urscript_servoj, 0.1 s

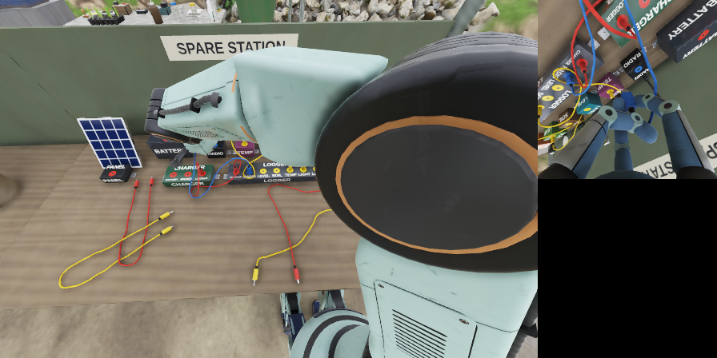R joints -48 17 91 -49 44 54, 487 372 187, 60 4 -80, 74 35 57, 21, tips 0 28 101, 7 14 146, -4 -11 138. Torso joints 141. Base. Head -3 54. Camera 57 206 582, 58 -3 -81, -5 -100 0
servoj([-0.8392, 0.3011, 1.5962, -0.8586, 0.7761, 0.9491])
rq_move(218)
set_thumb([0.000, 0.028, 0.101])
set_index([0.007, 0.014, 0.146])
set_middle([-0.004, -0.011, 0.138])
set_torso([0.141])
set_base([0.000, 0.000, 0.0000])
set_head([-0.0502, 0.9493])

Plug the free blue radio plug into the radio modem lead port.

servoj([-0.8067, 0.2097, 1.6496, -0.5190, 0.7994, 0.8024])
rq_move(244)
set_index([-0.006, -0.001, 0.136])
set_middle([0.003, -0.001, 0.137])
set_head([-0.0517, 0.9469])
